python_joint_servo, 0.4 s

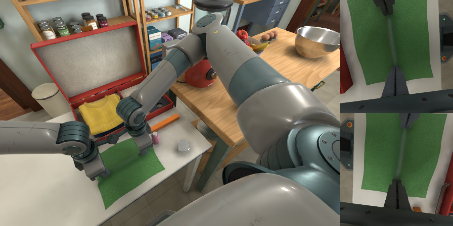R joints 92 29 -118 129 74 -68 12, 430 -113 25, 0 0 -100, 100 0 0, 2. L joints 94 18 -119 124 77 -65 19, 429 49 24, 0 0 -100, -100 -1 0, 2. Torso joints 703. Base. Camera 122 -43 624, 54 -36 -76, -55 -83 0
right.servo_j([1.613, 0.506, -2.055, 2.245, 1.294, -1.190, 0.210])
right.gripper.move(0.002)
left.servo_j([1.647, 0.320, -2.077, 2.170, 1.339, -1.135, 0.325])
left.gripper.move(0.002)
torso.move(0.703)
base.move(0.000, 0.000, 0.000)

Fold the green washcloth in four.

right.servo_j([1.703, 0.512, -1.995, 2.293, 1.420, -1.226, 0.208])
right.gripper.move(0.005)
left.servo_j([1.741, 0.349, -2.023, 2.228, 1.455, -1.160, 0.307])
left.gripper.move(0.004)
torso.move(0.704)
